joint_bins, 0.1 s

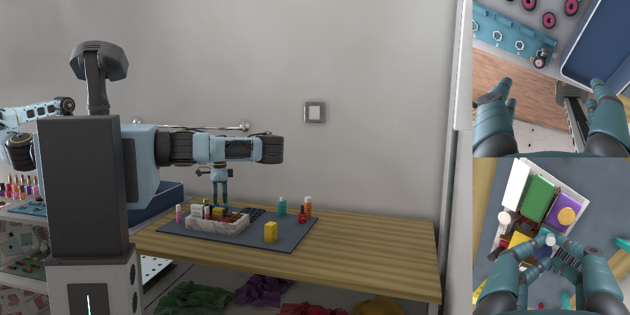R joints 70 78 -77 119 83 -85 36, 407 -324 103, 2 0 -100, 100 7 2, 11, tips 19 -14 131, 19 13 131, -19 7 129, -19 -6 129. L joints 110 53 -99 89 -78 98 -54, 508 286 254, 0 0 -100, 0 -100 0, 112, tips 19 66 131, 19 -66 131, -19 -66 131, -19 66 131. Torso joints 661. Base. Camera -1180 -402 599, 98 1 -20, 0 -100 -2

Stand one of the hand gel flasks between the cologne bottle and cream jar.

128 128 128 128 128 128 128 39 128 126 128 128 130 128 128 130 128 128 126 128 128 128 128 128 128 128 128 255 128 128 128 128 128 128 128 128 128 128 128 128 128 128 128 128
